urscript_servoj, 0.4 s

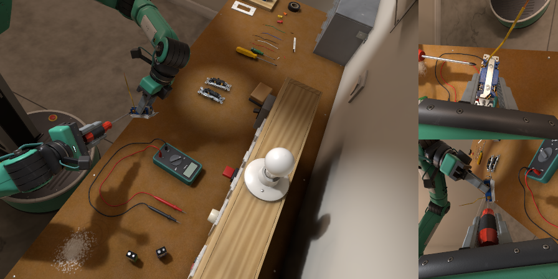R joints 42 29 -28 97 -84 74 10, 624 -85 196, 8 91 -41, 53 -38 -76, 25. L joints 70 21 -58 72 -89 100 -140, 663 74 149, -25 -37 -89, 9 91 -40, 32. Torso joints 703. Camera 994 -384 895, -12 52 -85, 89 43 14
servoj([0.7311, 0.5115, -0.4875, 1.6964, -1.4640, 1.2885, 0.1759]) # right
rq_move(197) # right
servoj([1.2275, 0.3712, -1.0193, 1.2599, -1.5565, 1.7493, -2.4416]) # left
rq_move(181) # left
set_torso([0.703])

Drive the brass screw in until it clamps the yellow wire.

servoj([0.7217, 0.4957, -0.4646, 1.6936, -1.4732, 1.3083, -0.6914]) # right
rq_move(254) # right
rq_move(255) # left
